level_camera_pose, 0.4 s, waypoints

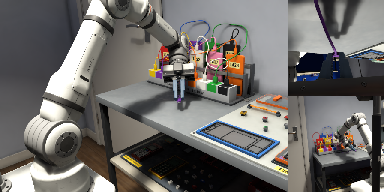R 99 323 879, -9 65 -75, 99 -4 -15, 11. Base. Camera 1152, -2 34 94, 100 7 0
R525581470491565425599496485011 B500500500

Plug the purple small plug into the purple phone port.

R526556488497590456592486465000
